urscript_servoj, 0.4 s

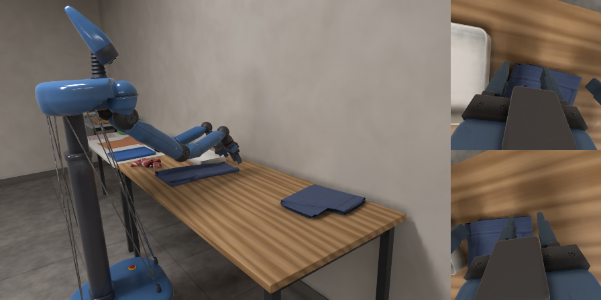R joints -14 45 61 -1 -79 15, 765 -49 78, 47 9 -88, 0 -99 -10, 42. L joints -7 43 66 1 -81 8, 768 130 79, 47 -8 -88, 0 -100 9, 62. Torso joints 582. Base. Camera -246 -1666 628, 48 84 -24, 86 -51 -5
servoj([-0.2464, 0.7934, 1.0730, -0.0230, -1.3718, 0.2666]) # right
rq_move(140) # right
servoj([-0.1168, 0.7551, 1.1481, 0.0238, -1.4100, 0.1438]) # left
rq_move(87) # left
set_torso([0.582])
set_base([0.000, 0.000, 0.0000])

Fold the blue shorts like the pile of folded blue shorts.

servoj([-0.2419, 0.8033, 0.9560, -0.0017, -1.2615, 0.2584]) # right
servoj([-0.1113, 0.7566, 1.0498, 0.0307, -1.3118, 0.1465]) # left
set_base([0.000, 0.000, 0.0001])
